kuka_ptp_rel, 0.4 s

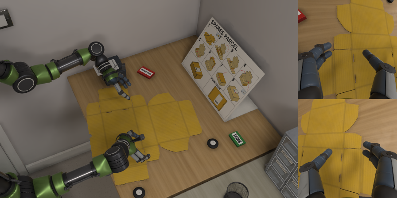R joints 3 7 92 55 -68 73, 645 -140 844, 60 14 -79, -5 -98 -21, 76, tips 0 -47 146, 12 46 147, -12 46 147. L joints 10 27 63 62 -90 50, 707 169 843, 49 -37 -79, -34 -92 21, 77, tips 0 48 146, 12 -46 147, -12 -46 147. Torso joints 616. Base. Camera 356 -854 2121, 26 57 -78, 91 -41 0

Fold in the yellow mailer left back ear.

R: PTP_REL {A1 0.45, A2 3.12, A3 -10.08, A4 2.88, A5 3.43, A6 -6.80}
R: GRIP(76.3)
L: PTP_REL {A1 -0.81, A2 6.27, A3 -16.88, A4 0.96, A5 5.64, A6 -9.15}
L: GRIP(76.9)
